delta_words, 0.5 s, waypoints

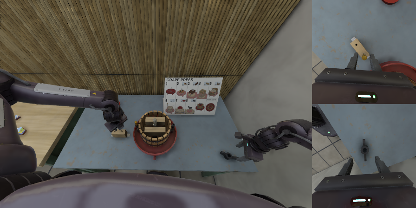R 456 612 148, 0 100 0, 38 0 92, 66. L -235 598 296, -19 96 18, 69 0 73, 35. Base. Camera 733, 0 78 62, 100 0 0

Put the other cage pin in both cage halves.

R right 0 L right 0 cw 1 close 32 B500500500
